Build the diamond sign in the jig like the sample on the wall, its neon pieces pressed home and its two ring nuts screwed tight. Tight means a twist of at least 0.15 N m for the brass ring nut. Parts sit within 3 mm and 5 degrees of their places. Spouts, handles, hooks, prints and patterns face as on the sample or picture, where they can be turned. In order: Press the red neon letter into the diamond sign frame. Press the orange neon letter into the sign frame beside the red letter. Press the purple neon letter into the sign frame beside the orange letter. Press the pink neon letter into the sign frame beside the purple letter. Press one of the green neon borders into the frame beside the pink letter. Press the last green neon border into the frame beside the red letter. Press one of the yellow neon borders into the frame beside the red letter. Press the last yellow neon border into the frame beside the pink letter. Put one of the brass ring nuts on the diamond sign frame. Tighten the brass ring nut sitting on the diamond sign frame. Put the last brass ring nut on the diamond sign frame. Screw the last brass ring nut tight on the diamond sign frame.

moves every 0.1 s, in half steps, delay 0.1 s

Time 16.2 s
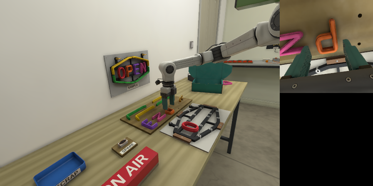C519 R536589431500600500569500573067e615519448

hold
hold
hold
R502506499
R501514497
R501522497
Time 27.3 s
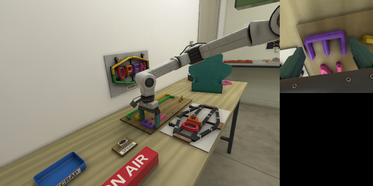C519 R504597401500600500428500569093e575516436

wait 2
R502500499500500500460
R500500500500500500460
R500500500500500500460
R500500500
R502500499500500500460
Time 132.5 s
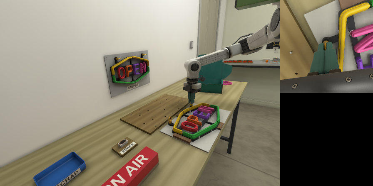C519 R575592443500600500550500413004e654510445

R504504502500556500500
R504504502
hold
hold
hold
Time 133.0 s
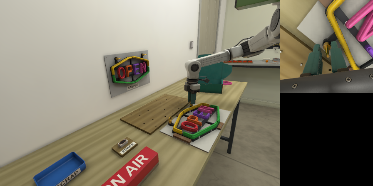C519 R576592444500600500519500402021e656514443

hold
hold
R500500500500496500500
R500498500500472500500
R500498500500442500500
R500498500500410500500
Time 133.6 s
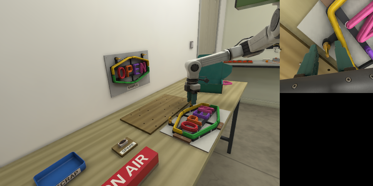C519 R575592444500600500527500404035e656514444

R502498499500390500500
R502498499500380500500
R501498497500378500500
R500498500500378500500
R502498499500376500500
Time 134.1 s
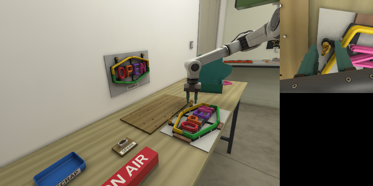C519 R575592444500600500594500467035e653505447

R502498499500376500500e490474507
R500498500500378500500
R501498502500378500500
R500500500500378500500
R500500500500378500500
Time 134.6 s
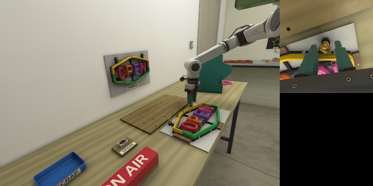C519 R576592444500600500578500562035e650497449

R500500500499378498500
R500498500500378500500
R500500500500378500500e492486503
R500500500500378500500
R500500500499376498500
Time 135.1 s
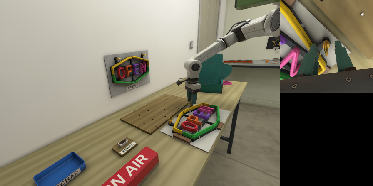C519 R576592444500600501469499595035e646491450

R500498500500376500500
R500498500498378501500
R500500500498378501500
R500500500500378500500
R500500500500378500500
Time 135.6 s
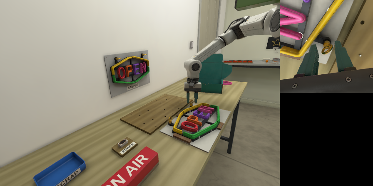C519 R576592444500600500401500514035e644487451

R500498500500378500500
R500498500500378500500
R499498498500380500465
R499500498502396499500
R500500500500420500500
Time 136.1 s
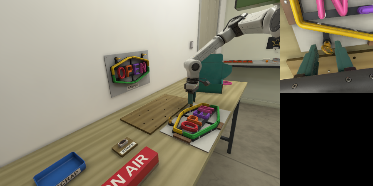C519 R575592444500600500443500418035e641483451

R502500499500456500500
R501500502500484500500
R500500500
hold
hold
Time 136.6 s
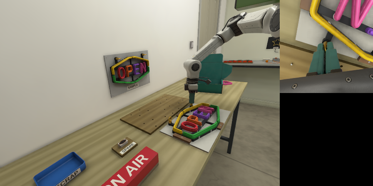C519 R575592444500600500478500402005e640482451

hold
hold
R503498501500530500500
R503498501500562500500e509508499
R503498501500592500500
R502500499500614500500
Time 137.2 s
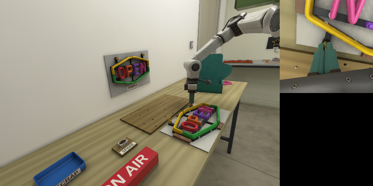C519 R575592444500600500459500409004e641483451

R502500499500624500500
R502500499500624500500
R501500497500624500500
R501500497500624500500e511522498
R501500497500624500500
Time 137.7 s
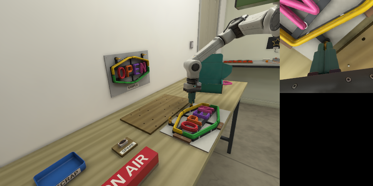C519 R575592444500600500400500492004e643486451

R501500497500624500500
R499500498500624500500
R499500498500624500500
R499500498500624500500
R497500499500624500500
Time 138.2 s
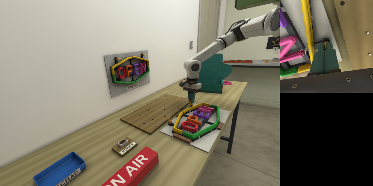C519 R575592444500600500449500586004e646491451

R497500499500622500500
R497500499500622500500e511528495
R497500499500624500500
R498500501500624500500
R500500500500624500500
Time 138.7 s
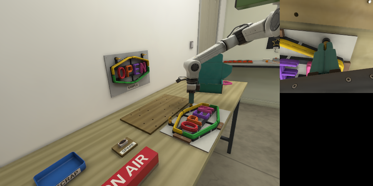C519 R575592444500600500545500589004e649497449

R501500502500622500500
R501500502500622500500
R501500502500624500500
R501500502500624500500e518538488
R501500502500622500500
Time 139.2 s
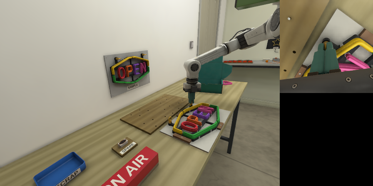C519 R575592444500600500599500488004e652503447

R501500502500622500500
R503500501500620500500
R503500501500602500500
R503500501500578500531
R503500501500546500500
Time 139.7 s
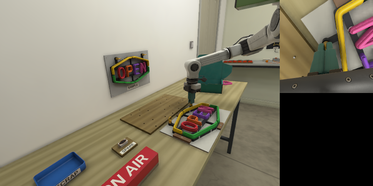C519 R575592444500600500538500408004e655512444

hold
hold
hold
hold
hold
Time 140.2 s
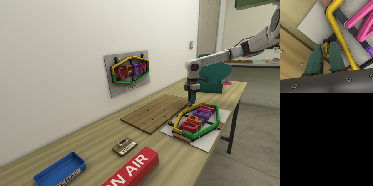C519 R576592444500600500519500402022e656514443

hold
R500498500500496500500
R500498500500472500500
R499500498500440500500
R497500499500410500500
